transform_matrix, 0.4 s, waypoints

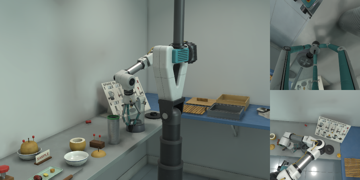R 379 -144 92, 7 -20 -98, 94 34 0, 36, tips 0 -24 199, 22 12 200, -21 13 199. Base. Camera -772 1390 716, 58 -79 -21, -81 -59 0
matrix: -0.328 0.942 0.075 0.379 0.921 0.336 -0.195 -0.144 -0.209 0.005 -0.978 0.092; gripper: 0.036; thumb: 0.000 -0.024 0.199; index: 0.022 0.012 0.200; middle: -0.021 0.013 0.199
base: 0.000 0.000 0.000

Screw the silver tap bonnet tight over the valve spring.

matrix: 0.600 0.796 0.076 0.379 0.792 -0.579 -0.194 -0.144 -0.110 0.176 -0.978 0.093; gripper: 0.021; thumb: 0.000 -0.017 0.198; index: 0.012 0.007 0.197; middle: -0.012 0.007 0.196
